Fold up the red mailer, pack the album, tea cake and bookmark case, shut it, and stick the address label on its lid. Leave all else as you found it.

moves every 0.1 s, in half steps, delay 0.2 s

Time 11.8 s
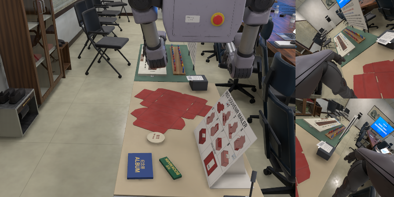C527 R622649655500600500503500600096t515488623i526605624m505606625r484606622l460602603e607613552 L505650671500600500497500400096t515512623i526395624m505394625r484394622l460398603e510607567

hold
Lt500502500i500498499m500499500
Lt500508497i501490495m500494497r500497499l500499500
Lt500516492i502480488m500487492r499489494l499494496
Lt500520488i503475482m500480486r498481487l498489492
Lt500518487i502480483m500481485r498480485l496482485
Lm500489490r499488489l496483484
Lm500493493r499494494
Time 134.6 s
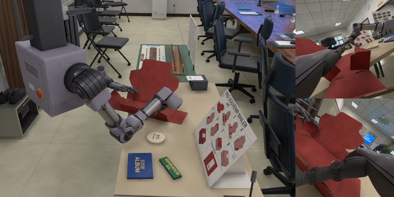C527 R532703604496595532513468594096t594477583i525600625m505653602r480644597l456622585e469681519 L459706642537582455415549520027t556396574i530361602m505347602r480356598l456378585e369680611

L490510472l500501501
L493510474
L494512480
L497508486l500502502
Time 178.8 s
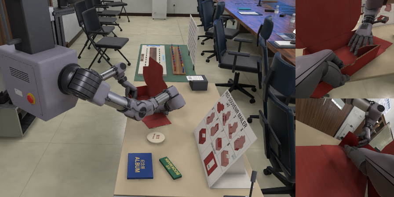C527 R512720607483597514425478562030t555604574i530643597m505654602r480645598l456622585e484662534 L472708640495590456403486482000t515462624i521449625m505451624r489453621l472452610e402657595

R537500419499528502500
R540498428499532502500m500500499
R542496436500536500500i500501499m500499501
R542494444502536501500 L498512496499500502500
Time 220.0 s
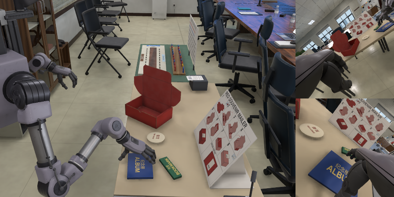C527 R487704497499600500600501506096t515471615i528622614m505622615r482622611l457616593e412686438 L383672621526597500404526495032t515477625i523430625m505430625r487429622l467429609e289674584

R520540506501504498500t500505503i499495504m500495504r501495504l501495504
R517546507
R508536503t500505501i499495503m500495503r501495503
R500522500t500503501
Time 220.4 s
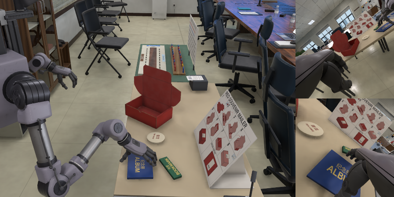C527 R489708497499600500600501505096t515472616i528620615m505621616r482621613l458612596e412686439 L383672620526597500403526495032t515477625i523430625m505430625r487429622l467429609e289674584

R498508499t500502500
Rt500501501i500498501m500498501
Rt500508504i500494503m500496502
Rt500517506i499491504m500493502r501494504l501497502
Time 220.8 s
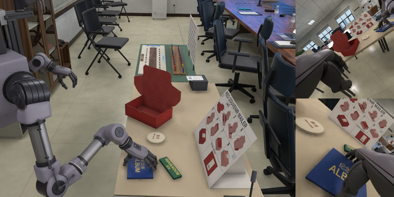C527 R490713498501600500600499504096t515477618i527615618m505617619r483616616l459608599e410687440 L383672620526597500403526495032t515477625i523430625m505430625r487429622l467429609e289674584

Rt500516505
Rt500509503i500496501m500496501
Rt500505502i500497501
Rm500497502r500498501
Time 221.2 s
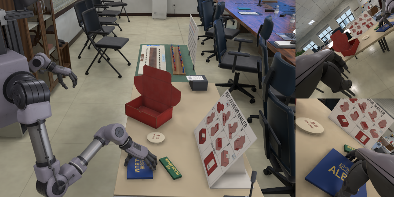C527 R490712498501600500600499504096t515482620i527611621m505615619r483611619l460604602e410687440 L383672620526597500404526495032t515477625i523430625m505430625r487429622l467429609e289674584

Rt500506502
Rt501510502i500493503m500494503l500501499
Rt501511502m500494503l500499501
R498506499
R498500499
R498494499t500507502i499491503r500497501
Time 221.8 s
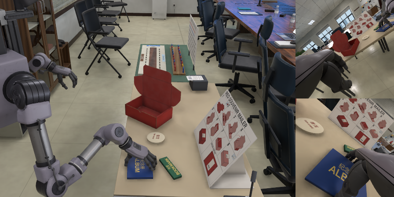C527 R491712498501600500600499504096t515483620i526610621m505614621r483610620l460601603e410687440 L383672620526597500404526495032t515477625i523430625m505430625r487429622l467429609e289674584

R498486499
R498478499
R502470501i499490504m500498501r500496501
R502468501
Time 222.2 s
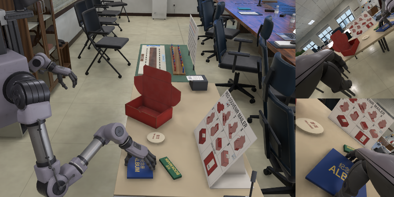C527 R490711497500600500600500504096t516485621i527611621m505611622r483611620l460602603e411687440 L382672620526597500403526495032t515477625i523430625m505430625r487429622l467429609e289674584

R500478500
hold
hold
hold
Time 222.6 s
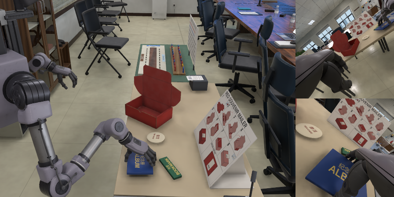C527 R490706498500600500600500504096t516485621i527611621m505611622r483610620l460602603e414686440 L383672621526597500403526495032t515477625i523430625m505430625r487429622l467429609e289674584

Rt498507501m500499500
hold
R503500499
hold
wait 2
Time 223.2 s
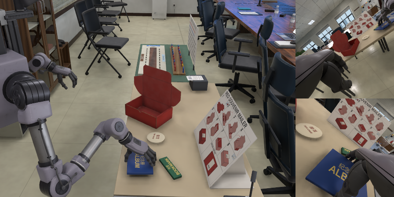C527 R490706497500600500600500504096t515485621i527612621m505612622r483611620l460602603e414686439 L383672620526597500403526495032t515477625i523430625m505430625r487429622l467429609e289674584

R500484500
R504468505
R518448531502494501500
R531440559503488499500
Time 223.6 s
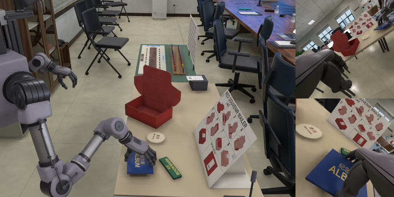C527 R490704497500600500600500504096t515485621i527612621m505612622r483611620l460602603e414686439 L382672620526597500403526495032t515477625i523430625m505430625r487429622l467429609e289674584

R538442580503484499500t500507502i499488504m500499500r500495502
R537454589504482501500
R535460597504480501500
R530468596504480498500
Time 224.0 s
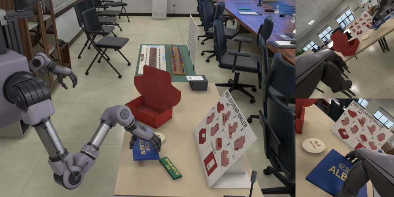C527 R497693510500600502599500513096t515485621i527611622m505612622r483611620l460602603e422687453 L383672620526597500403526495032t515477625i523430625m505430625r487429622l467429609e289674584

R525472600504478498500
R521476602504478498500
R517476602505478496500
R513478604506478494500i499490503r500494502
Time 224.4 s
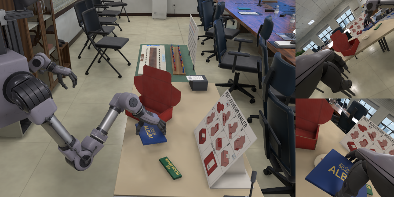C527 R503686531499600505596499528096t515484621i527611622m505611622r484610620l460602603e428685476 L383672621526597500403526495032t515477625i523430625m505430625r487429622l467429609e289674584

R509482604506476494500
R506484604504476493500
R502486606504476493500
R497486606505476492500
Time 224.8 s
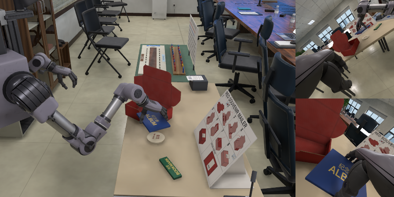C527 R505682553501600508590495544096t515484621i527611622m505611622r484610620l460602603e428679495 L383672620526597500403526495032t515477625i523430625m505430625r487429622l467429609e289674584

R493488605504474491500
R487490607505474489500
R484492604505474489500
R479494606505474489500
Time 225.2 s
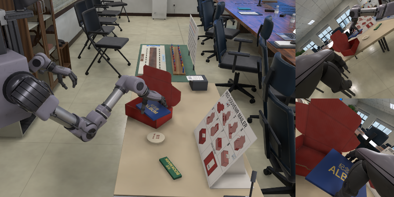C527 R505680575505599510580490559096t515484621i527611622m505611622r484610620l460602603e427672509 L383672620526597500403526495032t515477625i523430625m505430625r487429622l467429609e289674584

R476504602504474486500
R475512593504476486500t500509502i500489504
R482512557503486492500
R493504522
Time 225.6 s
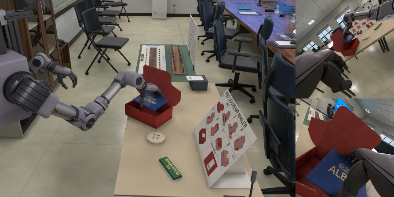C527 R501679597512598514566482573096t515484621i527611622m505611622r484610620l460602603e425665520 L383672621526597500403526495032t515477625i523430625m505430625r487429622l467429609e289674584

R503502499503500499500
hold
hold
R500508512499500502500t498508501i500488503r500494502
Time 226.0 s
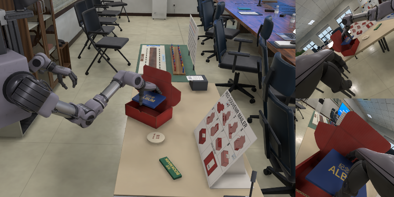C527 R499680602513598516562479576096t516484621i527611622m505611622r484610620l460602603e423662523 L383672620526597500403526495032t515477625i523430625m505430625r487429622l467429609e289674584

R498516521495500504500
R499520523494500506500i500489503r500493502
R500522522495500504500
R503526514495500504500
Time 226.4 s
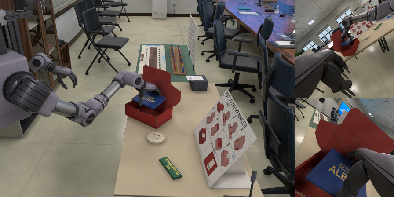C527 R499683605511598514562482576096t515485621i527611621m505612622r484610621l460602603e424661524 L383672620526597500403526495032t515477625i523430625m505430625r487429622l467429609e289674584

R503530509
R503534502497500501500
R500538500497500501500
R498542499
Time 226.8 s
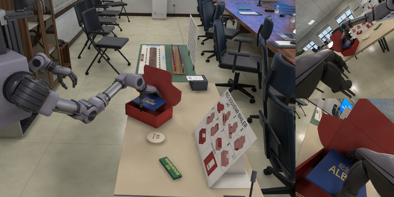C527 R500689607509599511563486577096t515485621i527611621m505612622r484610621l460602603e426658526 L383672620526597500403526495032t515477625i523430625m505430625r487429622l467429609e289674584

R500540500499500502500
R501542498499500502500i500489504r500493502
R501538498499500502500
R498540499499500502500i500487504r500493502
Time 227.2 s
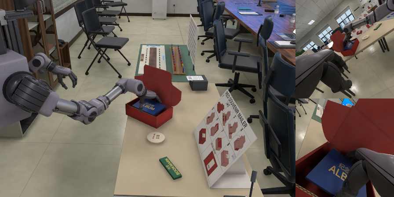C527 R499697607508599509563488577096t515485621i527611621m505612622r484610621l460602603e426659525 L383672620526597500403526495032t515477625i523430625m505430625r487429622l467429609e289674584

R497536501499500502500
R498522499t499508502i500488504r500493502
R500506500i500490503r500493502
R502500501i500489503
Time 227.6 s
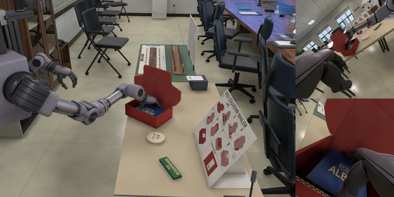C527 R499705607506599508563489577096t515485621i526611622m505612622r484610621l460602603e427659524 L383672620526597500403526495032t515477625i523430625m505430625r487429622l467429609e289674584

Ri500490503m500496501r500496501
Ri500490504m500497501r500495501
R500500500i500490503
R500508500497500501500i500489503
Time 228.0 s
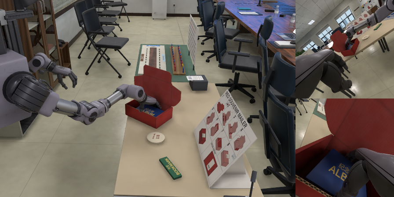C527 R499706607506599509563489577096t515484621i527611621m505611622r484610620l460602603e427659524 L383672620526597500403526495032t515477625i523430625m505430625r487429622l467429609e289674584

R500518500495500504500
R500520500494500506500i500489503r500496501
R500518500495500504500t498508501i500489503r500496501
R500510500496500502500i500490503r500496501
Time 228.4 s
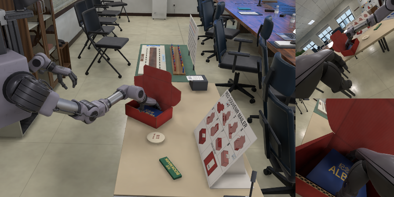C527 R499708607505600506563492577096t515485621i527611621m505611622r484610620l460602603e428658525 L383672620526597500403526495032t515477625i523430625m505430625r487429622l467429609e289674584

Ri500490503r500496501
Ri500489504r500496501
hold
R500500500t500505501i500492503m500498500r500497501
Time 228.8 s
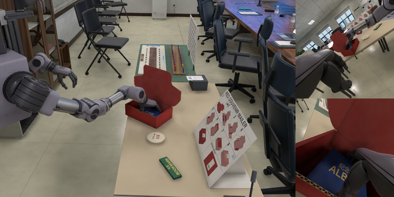C527 R499710607503600504563495577096t515485621i527611621m505611622r483611620l460602603e429656526 L383672620526597500403526495032t515477625i523430625m505430625r487429622l467429609e289674584

Rt500502500i500497501m500499500r500499500
Rt500499500i500500499m500501500r500501500
Rt500499500m500501500l500501499
R500500500t500499499i500501499m500501499r500501499
Rt500499499m500501499r500501499l500502499
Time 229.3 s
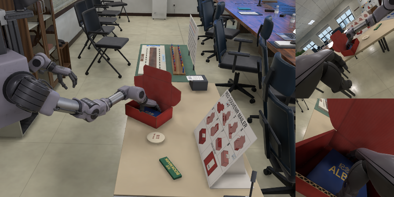C527 R499710607503600504563495577096t515484620i527612621m505612622r483612619l460602603e429656526 L383672620526597500403526495032t515477625i523430625m505430625r487429622l467429609e289674584

Ri500502499m500502498l500502499
Rt500498499i500501500
R500494500i500499501m500503499l500501499
R502466501505500496500m500503499l499504498
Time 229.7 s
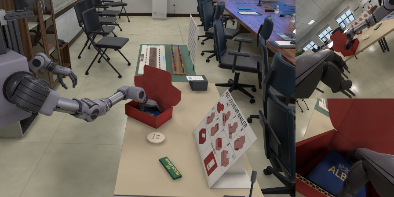C527 R499711607503600504563495577096t515484620i527613620m505612622r483613619l460604602e429656526 L383672620526597500403526495032t515477625i523430625m505430625r487429622l467429609e289674584

R502436501510500492500t500497498m500504498l499503498
R502420501510500492500l499503498
R502422501505500496500m500504499l500499500
R502422501504500498500t500497499
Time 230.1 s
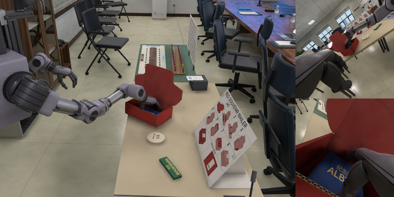C527 R499704607506600508563490577096t515484620i527612620m505613621r483613618l460605601e427659525 L383672620526597500403526495032t515477625i523430625m505430625r487429622l467429609e289674584

R497424498505500496500t500500501
R483434482507500493500t500501501
R478448461507500493500t500500501i500501499m500499500r500502499l499502499
R505470438t500499499r500502498l499506497
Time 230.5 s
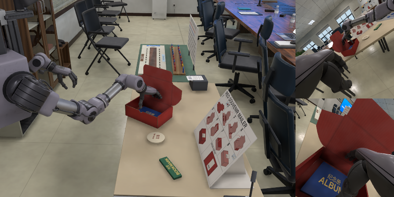C527 R499688607509599512563485576096t515481618i527612621m505616620r483613618l460604601e425659525 L383672621526597500404526495032t515477625i523430625m505430625r487429622l467429609e289674584

R543486420499500502500t500498499
R564498410496498507500
R561506406495498508500i500501500
R553514405493498507500
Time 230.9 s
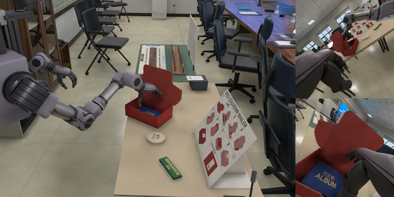C527 R500680596512598515563481576096t515481619i527613620m505615620r483615617l459609599e424665520 L382672621526597500403526495032t515477625i523430625m505430625r487429622l467429609e289674584

R545522403493496507500
R536528404493496507500
R526536405491494506500
R510548408489490505500
